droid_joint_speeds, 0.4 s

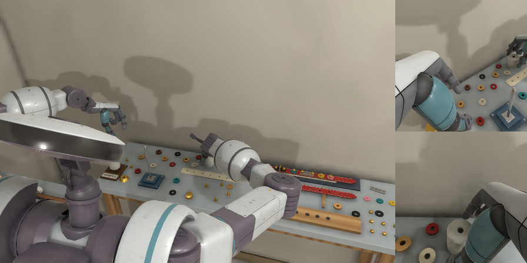R joints 88 27 -85 75 36 -50 94, 923 -26 866, 15 40 -90, 94 -34 0, 55, tips 22 6 153, 22 109 154, 9 55 93. L joints 128 65 -115 97 102 -40 18, 766 336 1082, -7 -28 -96, -97 25 0, 29, tips 21 -24 153, 22 -92 155, 9 -54 93. Torso joints 498. Camera -344 -437 1934, 78 28 -57, 29 -95 -7

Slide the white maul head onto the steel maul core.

[0.00, 0.00, 0.00, 0.00, 0.00, 0.00, 0.00, 0.61, 0.000, 0.014, 0.000, 0.000, -0.015, -0.004, 0.000, 0.000, 0.000, 0.00, 0.00, 0.00, 0.00, 0.00, 0.00, 0.00, 0.76, 0.000, 0.000, 0.000, 0.000, 0.000, 0.000, 0.000, 0.000, 0.000, 0.000]
